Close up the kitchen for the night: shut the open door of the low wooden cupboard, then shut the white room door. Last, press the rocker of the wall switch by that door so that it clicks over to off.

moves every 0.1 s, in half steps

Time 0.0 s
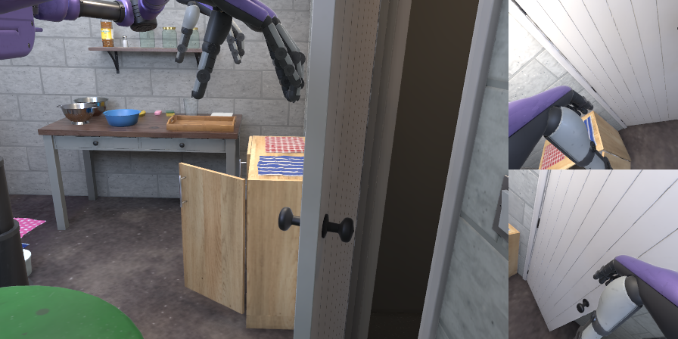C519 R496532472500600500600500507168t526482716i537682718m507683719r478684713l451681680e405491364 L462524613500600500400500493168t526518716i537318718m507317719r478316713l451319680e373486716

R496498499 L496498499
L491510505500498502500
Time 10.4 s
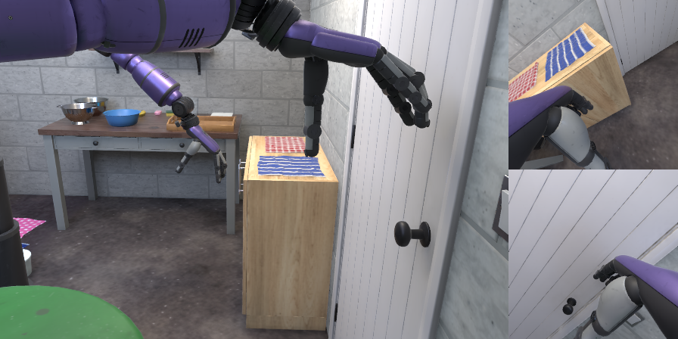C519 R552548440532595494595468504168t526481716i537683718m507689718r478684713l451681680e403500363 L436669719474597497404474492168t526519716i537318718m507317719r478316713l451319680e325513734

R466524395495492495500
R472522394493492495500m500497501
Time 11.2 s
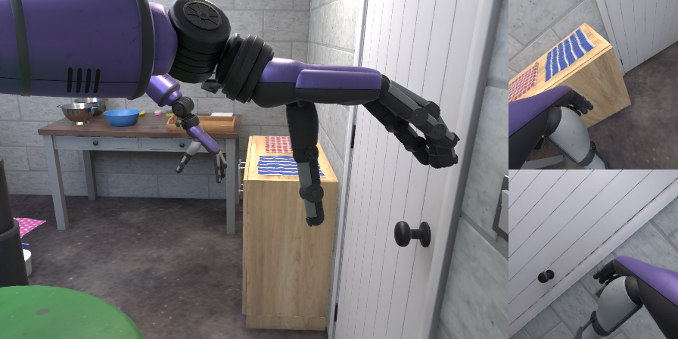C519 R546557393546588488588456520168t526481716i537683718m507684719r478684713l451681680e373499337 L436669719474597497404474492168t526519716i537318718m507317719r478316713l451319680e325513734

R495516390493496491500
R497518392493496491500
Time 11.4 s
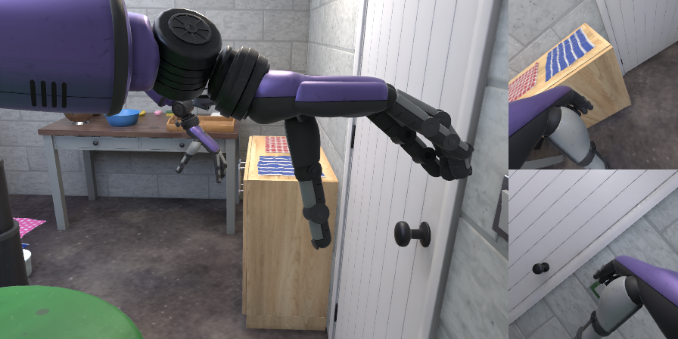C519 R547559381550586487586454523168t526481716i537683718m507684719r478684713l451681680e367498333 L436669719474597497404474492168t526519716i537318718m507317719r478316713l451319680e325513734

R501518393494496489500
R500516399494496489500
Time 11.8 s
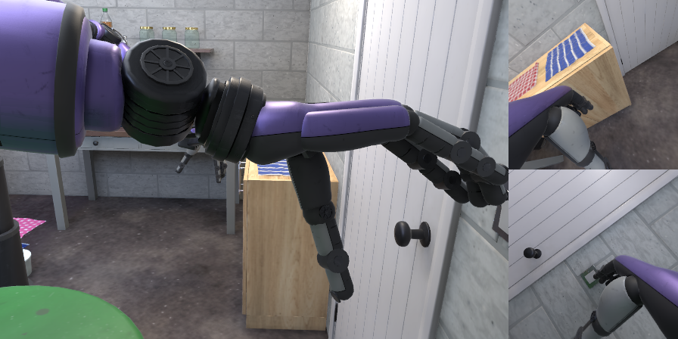C519 R548562361557581486581449530168t526481716i537683718m507684719r478684713l451681680e360497330 L436669719475597497404474492168t526519716i537318718m507317719r478316713l451319680e325513734

R498506471498502498500
hold
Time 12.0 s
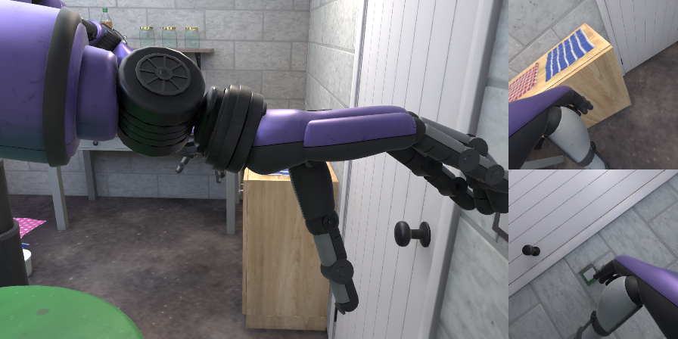C519 R548562359557581487580448530168t526481716i537683718m507684719r478684713l451681680e360497329 L436669719475597497404474492168t526519716i537318718m507317719r478316713l451319680e325513734

R496498501
hold
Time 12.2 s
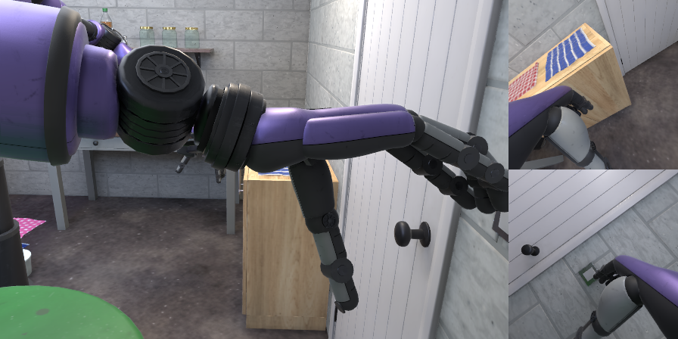C519 R548562359557581486580448529168t526481716i537683718m507684719r478684713l451681680e360497329 L436669719475597497404474492168t526519716i537318718m507317719r478316713l451319680e325513734

hold
hold
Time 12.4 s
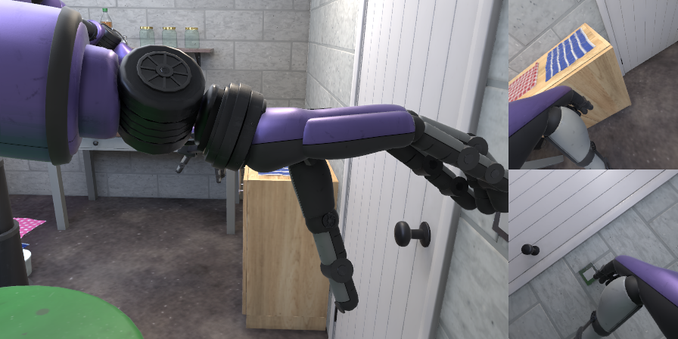C519 R548562359557581485581448529168t526481716i537683718m507684719r478684713l451681680e360498330 L436669719475597497404474492168t526519716i537318718m507317719r478316713l451319680e325513734

R494500501
R491500503
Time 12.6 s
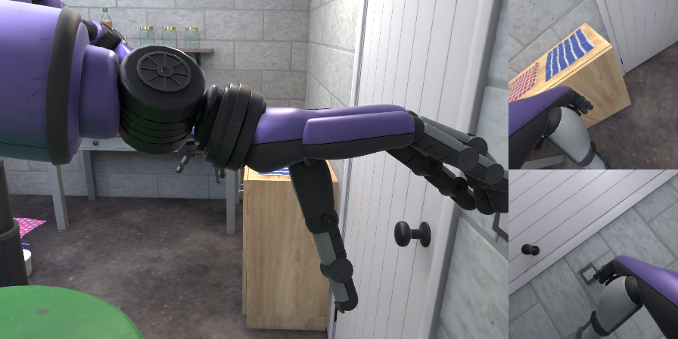C519 R548562359557581485581449529168t526481716i537683718m507684719r478684713l451681680e360498330 L436669719475597497404474492168t526519716i537318718m507317719r478316713l451319680e325513734

hold
hold
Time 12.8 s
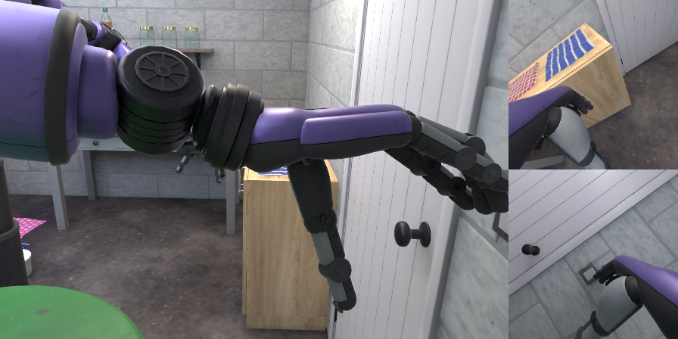C519 R548562359557581485581448529168t526481716i537683718m507684719r478684713l451681680e360498329 L436669719475597497404474492168t526519716i537318718m507317719r478316713l451319680e325513734

hold
hold
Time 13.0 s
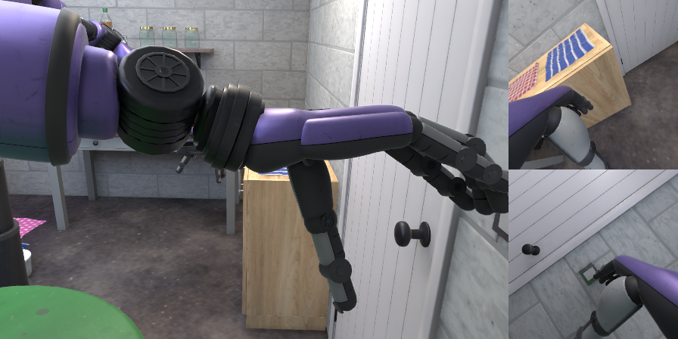C519 R548562359557581485581449529168t526481716i537683718m507684719r478684713l451681680e360498329 L436669719475597497404474492168t526519716i537318718m507317719r478316713l451319680e325513734

hold
hold
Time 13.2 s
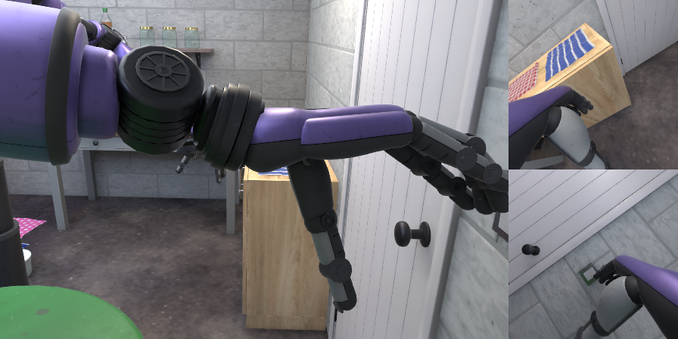C519 R548562359557581485581448529168t526481716i537683718m507684719r478684713l451681680e360498329 L436669719475597497404474492168t526519716i537318718m507317719r478316713l451319680e325513734

Rt516509503i501507498m500502500
Rt569551500i503526488m500520497r499508498l500501499
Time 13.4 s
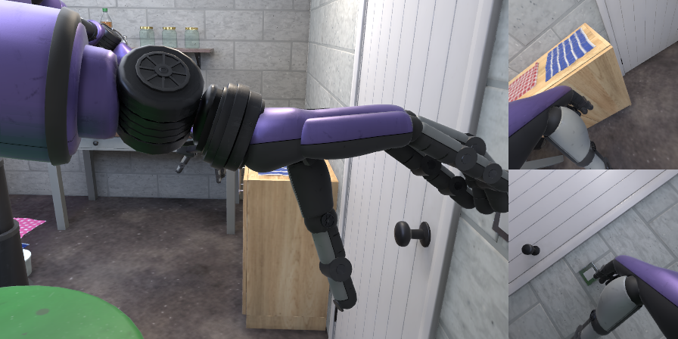C519 R548562359557581485581448529168t537486718i537688716m507685719r478684713l451681680e360498329 L436669719475597497404474492168t526519716i537318718m507317719r478316713l451319680e325513734

Rt601603474i507550470m501547488r497531489l495508495
Rt581643438i509561453m501565473r495542481l489517488
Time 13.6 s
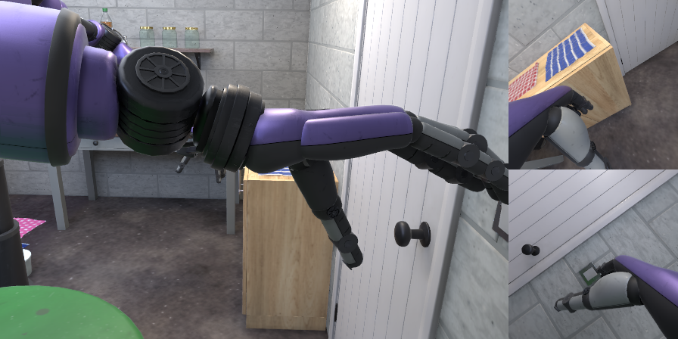C519 R548562359557581485581448529151t599531714i540708707m507707716r477696710l450683679e360498329 L436669719475597497404474492168t526519716i537318718m507317719r478316713l451319680e325513734

Rt507646418i507543464m501554471r493553466l483526478
Rt469596442i503516484m500534474r495531477l485525475
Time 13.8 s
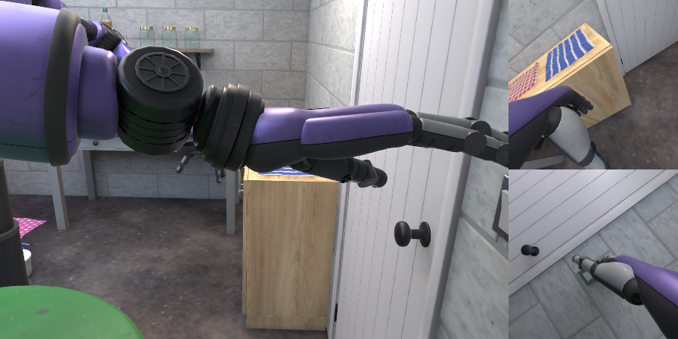C519 R548562359557581486580448529072t627655645i546749673m507758690r471740685l436704663e360498329 L436669719475597497404474492168t526519716i537318718m507317719r478316713l451319680e325513734

Rt475539475i501504495m500516484
Rt486508498i501497503m500501498
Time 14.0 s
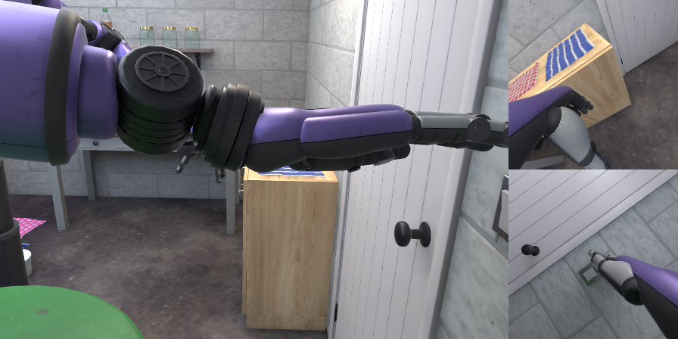C519 R548562359557581485581448529057t608675634i547749672m507767680r470745679l431714650e360498329 L436669719475597497404474492168t526519716i537318718m507317719r478316713l451319680e325513734

Rt492492513i502484516m500439536r501476517l500495505
Rt481481524i503466529m501343524r506386530l506449531
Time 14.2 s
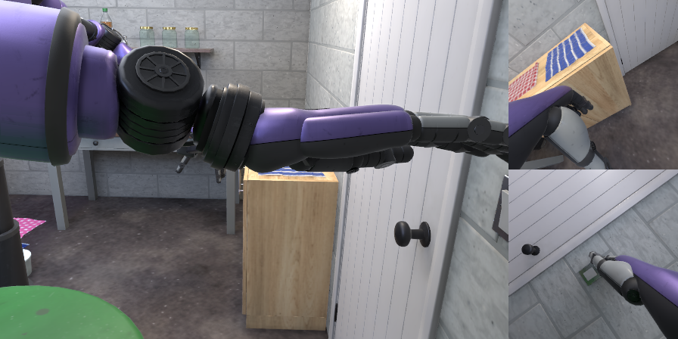C519 R548562359557581485581449529035t600671643i548739684m507727709r471728692l431710655e360498329 L436669719475597497404474492168t526519716i537318718m507317719r478316713l451319680e325513734

Rt469470526i504463528m502317445r511328473l522375515
Rt461473518i503474517m502380394r511359412l529363451
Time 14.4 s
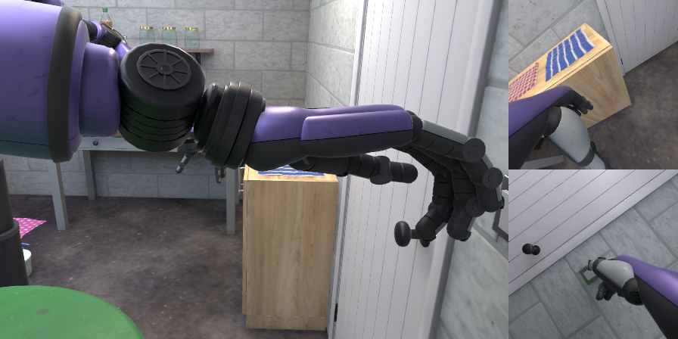C519 R548562359556581485581449529000t578651662i551712703m509580670r480589684l449616679e360497329 L436669719475597497404474492168t526519716i537318718m507317719r478316713l451319680e325513734

Rt471482507i501480510r506442399l518412418
Rt487496497i499483507l510478437
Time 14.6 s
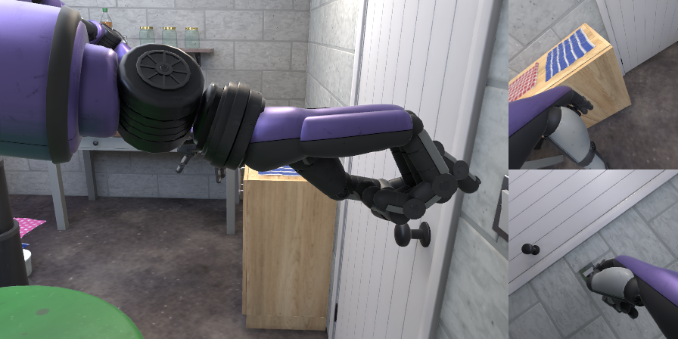C519 R548562359557581485581449529000t558640665i551701709m510570616r483564611l460563609e360498329 L436669719475597497404474492168t526519716i537318718m507317719r478316713l451319680e325513734

Rt498495500i499488505m500501492l505501481
R498500502t500496502r500501496l502502492
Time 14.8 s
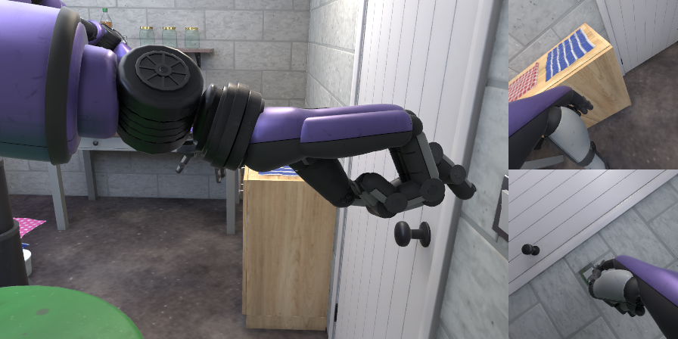C519 R548562359557581485581448529000t558641663i551694712m510570614r483566605l461564601e360498329 L436669719475597497404474492168t526519716i537318718m507317719r478316713l451319680e325513734

R508506501t500495503l501502496
R524512502t499498501l500501497
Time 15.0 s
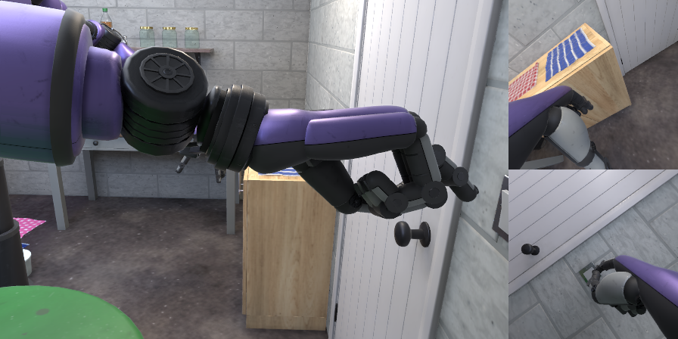C519 R549562359557581485581448529000t558637666i550692712m510570612r483566603l462565597e361498330 L436669719475597497404474492168t526519716i537318718m507317719r478316713l451319680e325513734

R538516502l500501498
R544514503
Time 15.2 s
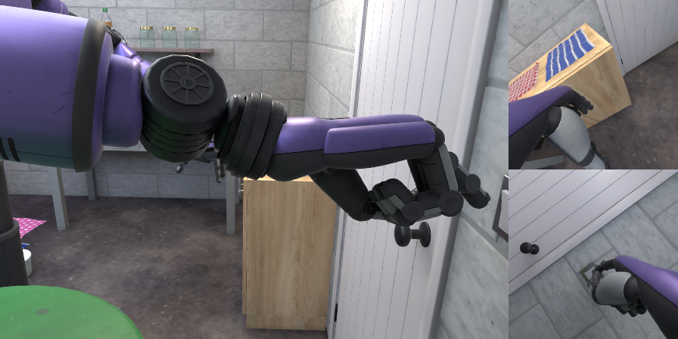C519 R555565359557581486581449529000t557637665i550692712m510570612r483566603l461566596e365499332 L436669719475597497404475492168t526519716i537318718m507317719r478316713l451319680e325513734

R538506502
R526500502
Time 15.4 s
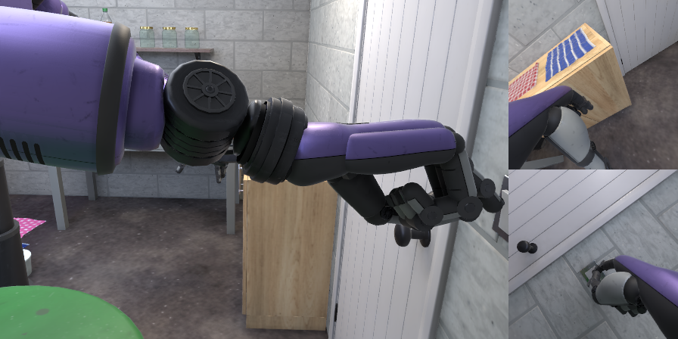C519 R559566359556582486581449529000t557637665i550692712m510570612r483566603l461566595e370498335 L436670719475597497404475492168t526519716i537318718m507317719r478316713l451319680e324513734

R520496501
R518498499
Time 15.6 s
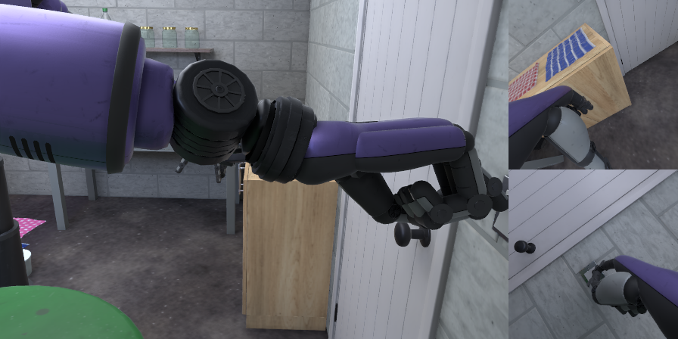C519 R561565359557581486581449529000t557637665i551690713m510570612r483566603l461566595e372498336 L435669719475597497404475492168t526519716i537318718m507317719r478316713l451319680e325513734

R520502501
R522506500
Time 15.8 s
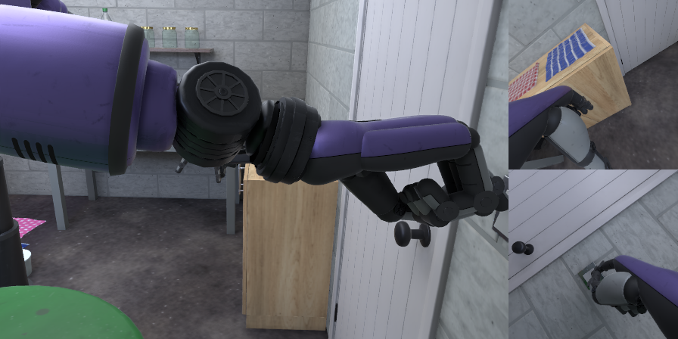C519 R563564359559580487579447531000t557637665i551683715m510570612r483566603l461566595e374498337 L435669719475597497404475492168t526519716i537318718m507317719r478316713l451319680e325513734

R520510499i499509497
R516514501499506506500i498511497
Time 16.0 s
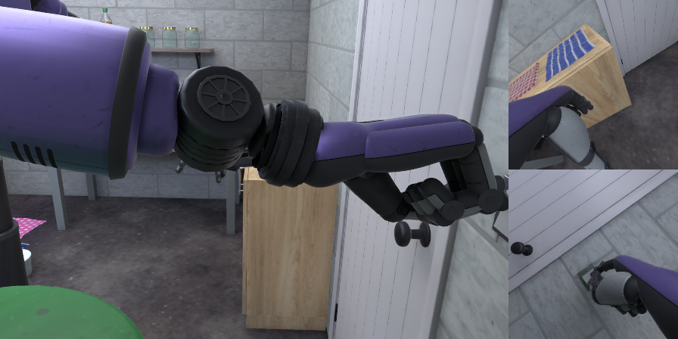C519 R564564359560579488578445532000t557637665i551680716m510570612r483566603l461566595e374498338 L435669719475597497404475492168t526519716i537318718m507317719r478316713l451319680e325513734

hold
Ri498514496
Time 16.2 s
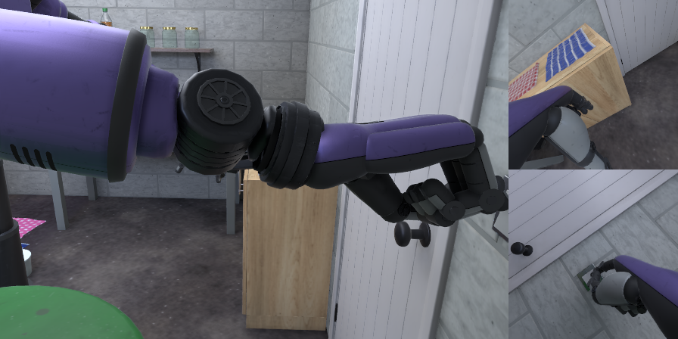C519 R564564359561578488577445532000t557637665i551679717m510570612r483566603l461566595e374498338 L435669719475597497404475492168t526519716i537318718m507317719r478316713l451319680e325513734

R510514500i498520493
R490510500498510512500i498522492
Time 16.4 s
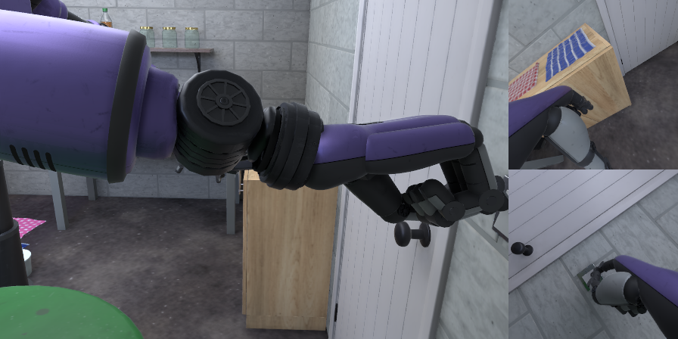C519 R564565359561579488577445532000t557637665i550681716m510570612r483566603l461566595e374499338 L435669719475597497404475492168t526519716i537318718m507317719r478316713l451319680e325513734

R460504500499510516500i497519494
R431486503501508516500i498519493
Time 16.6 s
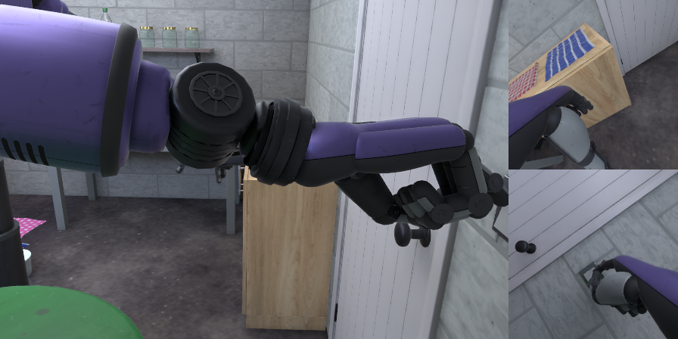C519 R559565359557581486580449531000t557637665i548698710m510570612r483566603l461566595e371498336 L436670719474597497404474492168t526519716i537318718m507317719r478316713l451319680e325513734

R406474505499506516500i500505498
R398468506500504514500i502495502
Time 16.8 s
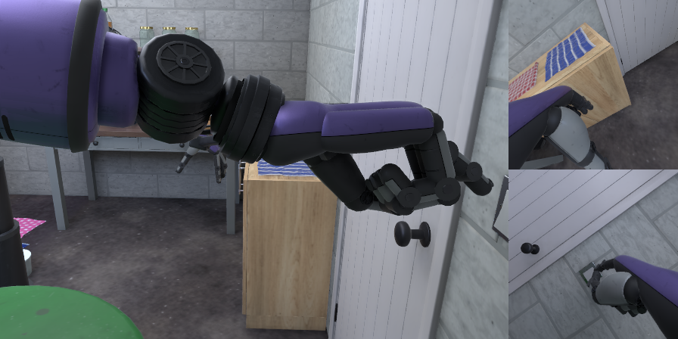C519 R549560359554583484583452529000t557637665i548702709m510570612r483566603l461566595e364494331 L436669719474597497404474492168t526519716i537318718m507317719r478316713l451319680e325513734

R404470507502500514500i502490504
R424474506504498515500
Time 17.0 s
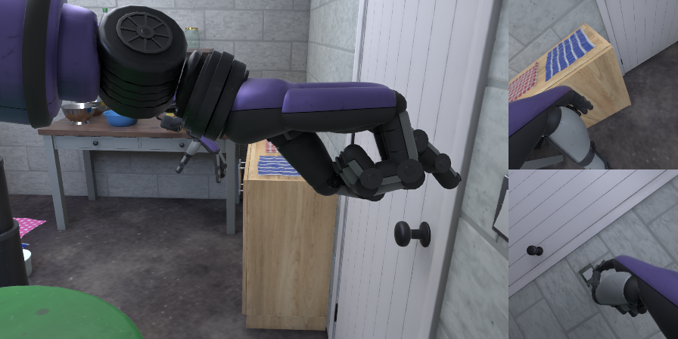C519 R539557359551584484584455529000t557636665i550694712m510570612r483566603l461566595e356490327 L435669719474597497404474492168t526519716i537318718m507317719r478316713l451319680e325513734

R444478505
R465484505502500511500
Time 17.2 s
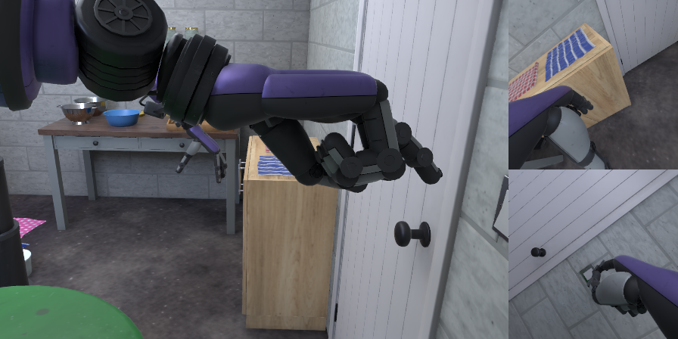C519 R534555359549586485585456529000t557636665i550693712m510570612r483566603l461566595e352487325 L436670719474597497404474492168t526519716i537318718m507317719r478316713l451319680e325513734

R484494501
hold
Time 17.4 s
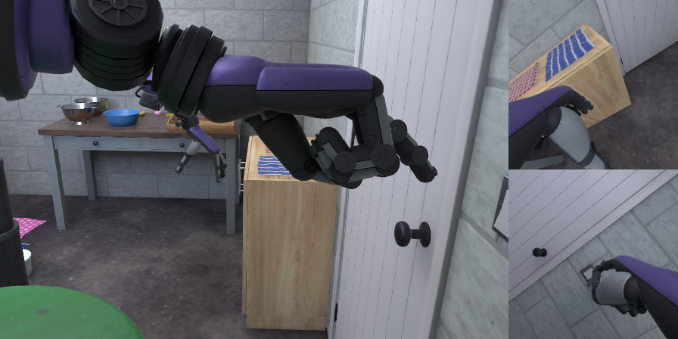C519 R533554359547587485586458529000t557636665i550693712m510570612r483566603l461566595e351486324 L435669719475597497404474492168t526519716i537318718m507317719r478316713l451319680e325513734

hold
hold
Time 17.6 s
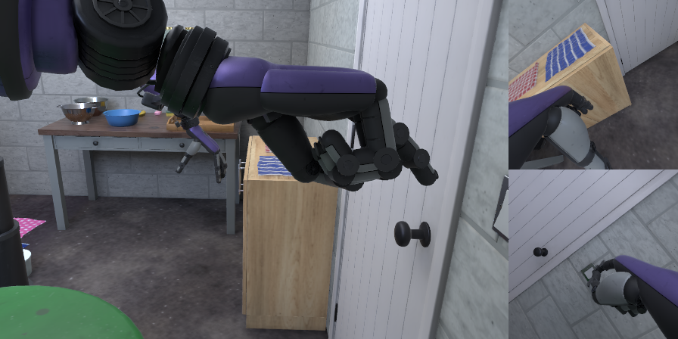C519 R534555359547587485586459529000t557636665i550693712m510570612r483566603l461566595e352486324 L436670719475597497404474492168t526519716i537318718m507317719r478316713l451319680e325513734

R494496501t500495507i499499501m500499503
Rt497465534i495496503m500496525r500495513l501497504
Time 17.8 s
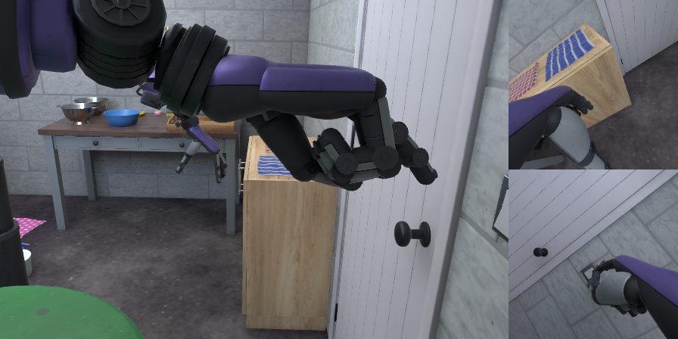C519 R533554360547587485586459529000t557633670i549692713m510569614r483566603l461566595e352485324 L435669719475597497404474492168t526519716i537318718m507317719r478316713l451319680e325513734

Rt487420553i491493504m499527579r499501556l503492531
Rt480380545i489488506m498576599r493558603l498519578
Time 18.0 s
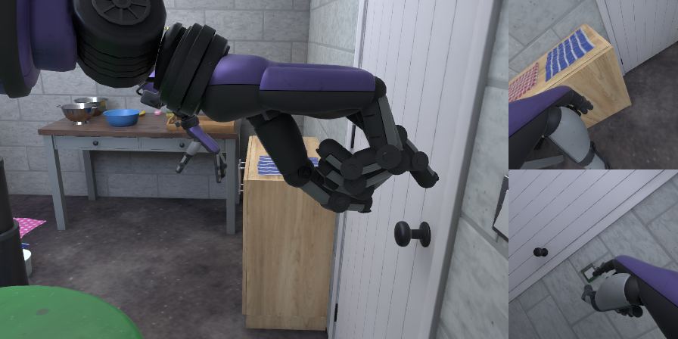C519 R533554360547587485586459529001t554601701i545689715m509567647r483560624l463560604e352485324 L436669719475597497404474492168t526519716i537318718m507317719r478316713l451319680e325513734

Rt478393519i492490504m498609573r495602591l489583588
Rt481426497i496497501m499583526r497610546l483617549
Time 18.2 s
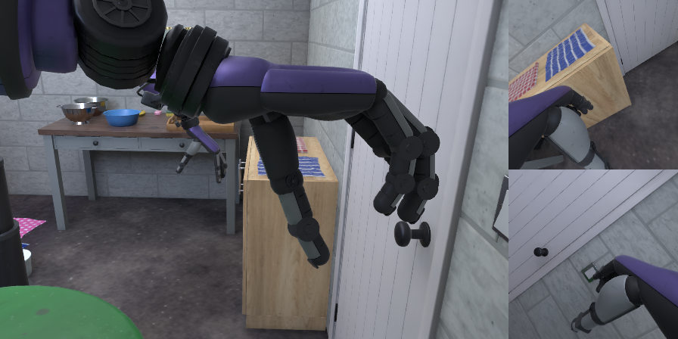C519 R534555360546587485586459529136t535506722i537678720m508658720r477639714l456614691e352485324 L436669719475597497404474492168t526519716i537318718m507317719r478316713l451319680e325513734

Rt488464493m499539502r501564506l494584507
Rt494483496m499514499r500527497l500535491
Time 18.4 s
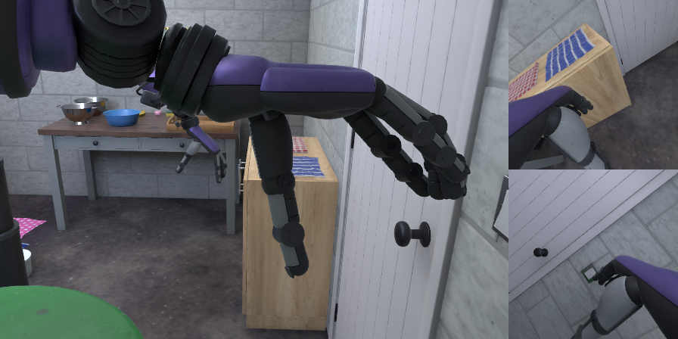C519 R534554360547587485586459529167t527484717i537677720m507678720r478678714l450670685e352485324 L436669719475597497404474492168t526519716i537318718m507317719r478316713l451319680e325513734

Ri500506498l502514493
hold
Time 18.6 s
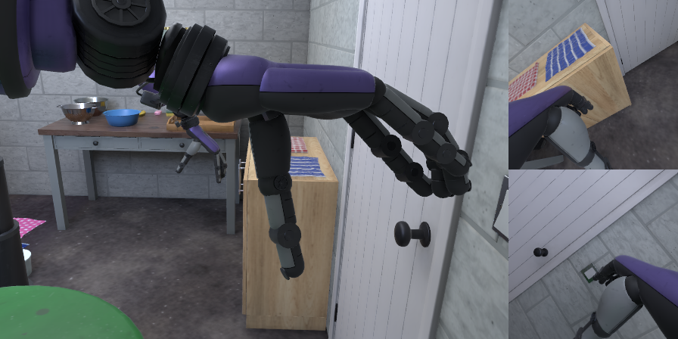C519 R534554360547587485586459529168t526482716i537678720m507682719r478683713l452677682e352485324 L436669719475597497404474492168t526519716i537318718m507317719r478316713l451319680e325513734

Rm500501500
Rl500502499
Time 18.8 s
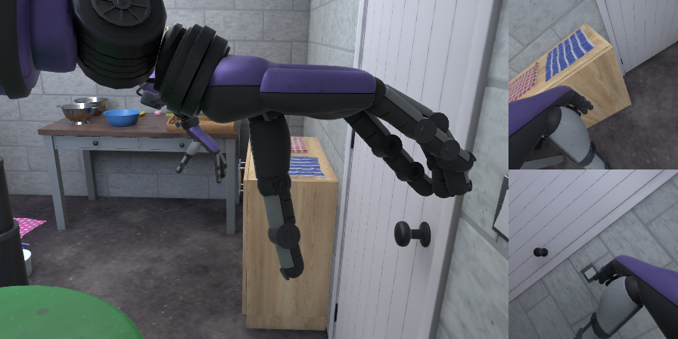C519 R534554360547587485586459529168t526481716i537679719m507683719r478683713l451680680e352485324 L436669719475597497404474492168t526519716i537318718m507317719r478316713l451319680e325513734

hold
hold
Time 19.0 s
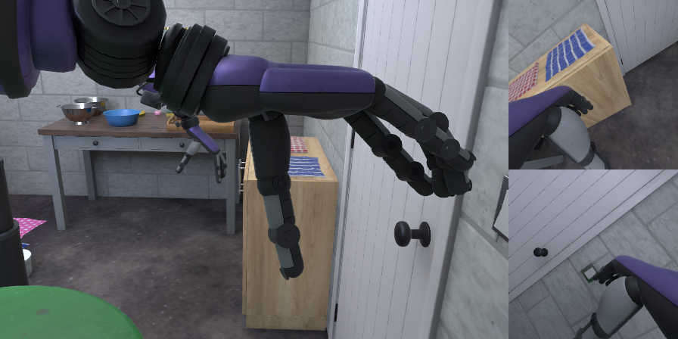C519 R534554360547587485586459529168t526481716i537679719m507683719r478683713l451681680e352485324 L436669719475597497404474492168t526519716i537318718m507317719r478316713l451319680e325513734

hold
hold
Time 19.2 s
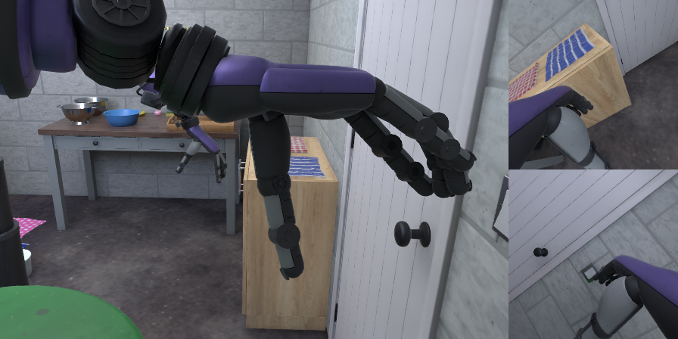C519 R534554360547587485586459529168t526481716i537679719m507683719r478683713l451681680e352485324 L436669719475597497404474492168t526519716i537318718m507317719r478316713l451319680e325513734

hold
hold
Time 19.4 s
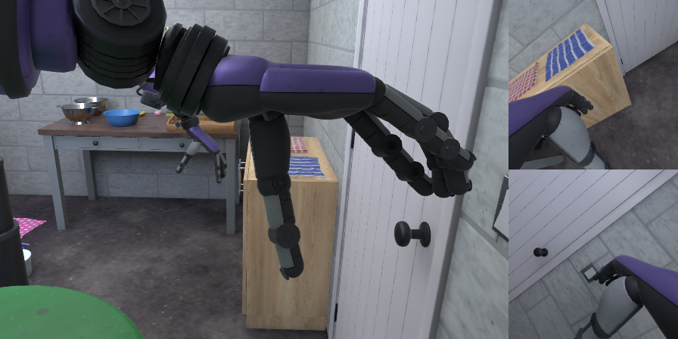C519 R534554360547587485586459529168t526481716i537679719m507683719r478683713l451681680e352485324 L436669719475597497404474492168t526519716i537318718m507317719r478316713l451319680e325513734

hold
hold
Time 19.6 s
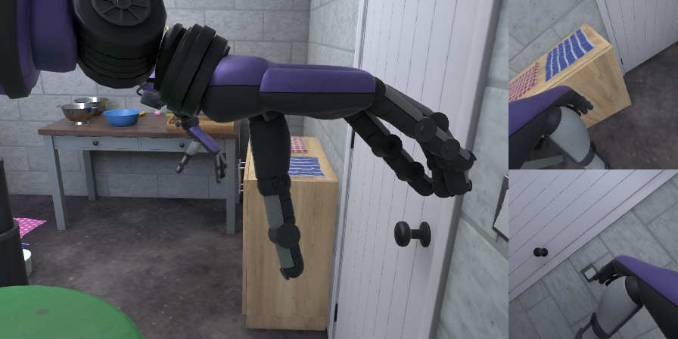C519 R534554360547587485586459529168t526481716i537679719m507683719r478683713l451681680e352485324 L436669719475597497404474492168t526519716i537318718m507317719r478316713l451319680e325513734

hold
hold
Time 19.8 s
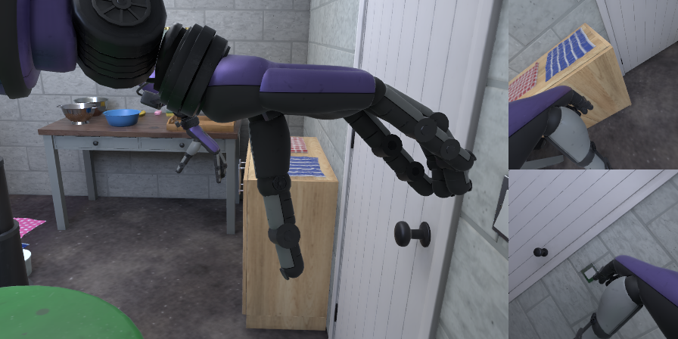C519 R534554360547587485586459529168t526481716i537679719m507683719r478683713l451681680e352485324 L436669719475597497404474492168t526519716i537318718m507317719r478316713l451319680e325513734

hold
hold
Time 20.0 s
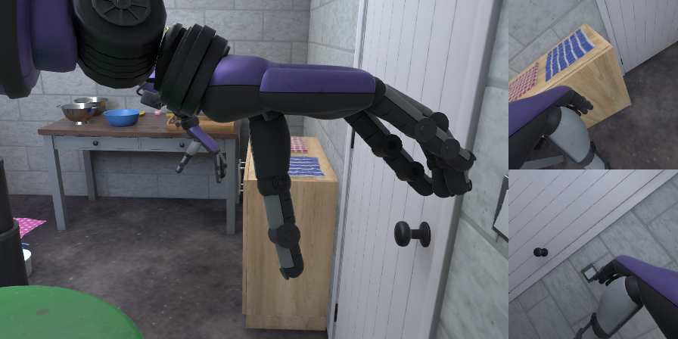C519 R534554360547587485586459529168t526481716i537679719m507683719r478683713l451681680e352485324 L436669719475597497404474492168t526519716i537318718m507317719r478316713l451319680e325513734

done
